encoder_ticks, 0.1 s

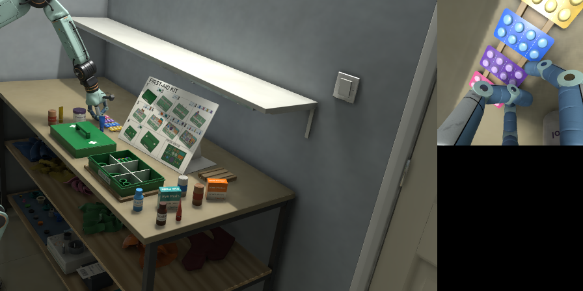R joints 19 42 105 57 10 106, 534 -165 24, 36 -1 -93, -93 -1 -36, 38, tips 0 22 119, 26 15 146, -26 15 147. Torso joints 286. Base. Camera -393 -2008 779, 62 69 -38, 77 -62 14
2265,2522,3245,2694,2165,3259,38,0,22,119,26,15,146,-26,15,147,286,0,0,2048

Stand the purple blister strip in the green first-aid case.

2265,2522,3246,2695,2165,3258,39,0,22,118,26,15,146,-26,15,147,286,0,0,2048
